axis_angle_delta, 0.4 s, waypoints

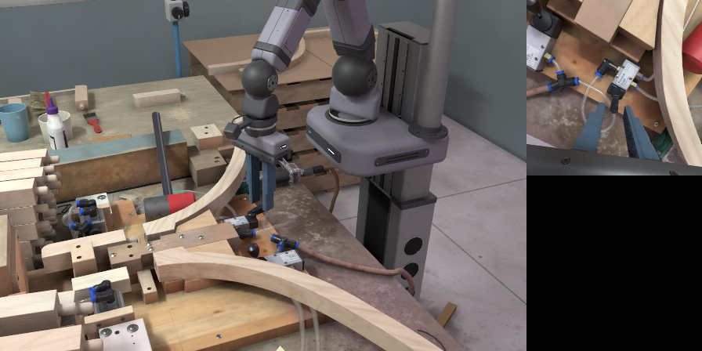R 360 161 895, -1 0 -100, 37 -93 0, 32. Camera 728 1140 1530, -31 -82 -48, -93 36 0

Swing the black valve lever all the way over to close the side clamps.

position: 0.0 0.0 -1.7; rotation: 0.17 -0.25 0.95 0.2
